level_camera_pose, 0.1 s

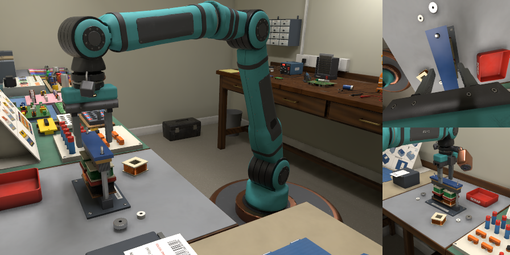R -221 249 676, 0 100 0, -87 0 -49, 56. Base. Camera 390, 0 31 95, 100 -1 0
R445562419500600500413500451056 B500500500

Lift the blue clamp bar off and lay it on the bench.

R445563419500600499413500451036
